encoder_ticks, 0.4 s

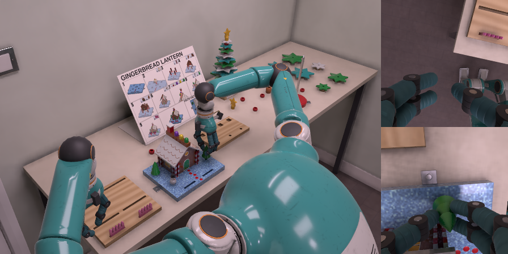R joints 111 86 -69 126 105 -89 -105, 414 -230 68, -7 3 -100, -98 17 7, 12, tips 0 -14 145, 12 14 146, -12 14 147. L joints 133 108 -71 125 -61 104 -39, 372 328 204, 1 -1 -100, 0 -100 1, 15, tips 0 16 145, 12 -16 147, -12 -16 147. Torso joints 329. Base. Camera -187 671 937, 49 -65 -58, -80 -60 0
3307,3031,1263,3478,3245,1040,857,12,0,-14,145,12,14,146,-12,14,147,3559,3275,1238,3467,1356,3228,1601,15,0,16,145,12,-16,147,-12,-16,147,329,0,0,2048

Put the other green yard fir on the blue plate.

3293,3029,1258,3481,3229,1053,858,0,0,-6,142,12,8,144,-12,7,144,3559,3275,1238,3467,1356,3228,1601,15,0,16,145,12,-16,147,-12,-16,147,329,0,0,2048
